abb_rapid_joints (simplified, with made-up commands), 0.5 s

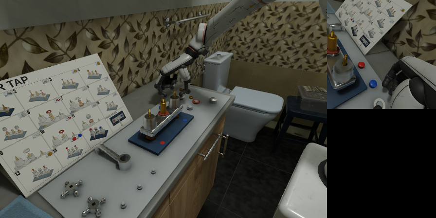R joints 19 37 86 29 62 -102, 698 -63 57, -10 11 -99, 75 66 -1, 32, tips 22 30 158, 23 103 160, 9 62 106, -14 57 94, -31 55 85. Torso joints 520. Base. Camera 192 515 453, 60 -61 -52, -72 -69 -2
MoveAbsJ [18.7,37.3,86.2,29.4,62.2,-101.6], v10, fine, tool0;
g_MoveTo 31.5;
Set_thumb [22.0,29.6,158.2];
Set_index [22.9,103.0,160.2];
Set_middle [9.0,61.8,105.8];
Set_ring [-14.0,57.0,93.7];
Set_little [-30.5,55.3,84.8];
Set_torso [519.8];
Set_base [0.0,0.0,0.0];

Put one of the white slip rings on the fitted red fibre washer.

MoveAbsJ [19.5,41.0,85.7,33.7,58.5,-104.9], v80, fine, tool0;
g_MoveTo 32.0;
Set_thumb [22.1,29.7,158.2];
Set_index [22.9,103.2,160.2];
Set_middle [9.0,62.4,105.9];
Set_ring [-14.1,57.6,93.0];
Set_little [-30.2,55.3,84.8];
